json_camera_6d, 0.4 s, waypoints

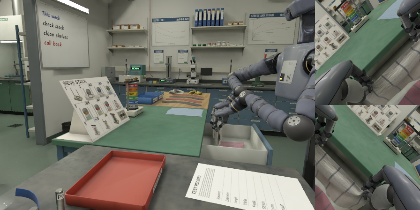R 373 95 1329, -15 97 19, -99 -15 2, 0, tips 13 44 121, 23 53 126, 4 55 125, -12 47 122, -28 49 109. L 325 126 1151, -13 96 24, 88 22 -42, 0, tips 16 -47 122, 23 -56 127, 5 -55 125, -12 -48 122, -28 -49 109. Base. Camera 1150, 1 -98 -18
{"right": {"position": [0.373, 0.095, 1.329], "rotation": [-0.049, 0.180, -0.982, -0.988, -0.154, 0.021], "gripper": 0.000, "thumb": [0.013, 0.044, 0.121], "index": [0.023, 0.053, 0.126], "middle": [0.004, 0.055, 0.125], "ring": [-0.012, 0.047, 0.122], "little": [-0.028, 0.049, 0.109]}, "left": {"position": [0.325, 0.126, 1.151], "rotation": [0.459, -0.153, 0.875, 0.879, 0.223, -0.422], "gripper": 0.000, "thumb": [0.016, -0.047, 0.122], "index": [0.023, -0.056, 0.127], "middle": [0.005, -0.055, 0.125], "ring": [-0.012, -0.048, 0.122], "little": [-0.028, -0.049, 0.109]}, "base": [0.000, 0.000, 0.000]}

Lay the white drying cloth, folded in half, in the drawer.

{"right": {"position": [0.451, 0.186, 1.324], "rotation": [-0.058, 0.182, -0.982, -0.997, -0.056, 0.048], "gripper": 0.000, "thumb": [0.019, 0.070, 0.108], "index": [0.019, 0.031, 0.116], "middle": [0.005, 0.046, 0.120], "ring": [-0.012, 0.048, 0.122], "little": [-0.027, 0.049, 0.109]}, "left": {"position": [0.404, 0.219, 1.144], "rotation": [0.453, -0.162, 0.877, 0.891, 0.124, -0.437], "gripper": 0.000, "thumb": [0.019, -0.072, 0.107], "index": [0.020, -0.032, 0.116], "middle": [0.005, -0.046, 0.121], "ring": [-0.012, -0.048, 0.122], "little": [-0.028, -0.049, 0.109]}, "base": [0.000, 0.000, 0.000]}
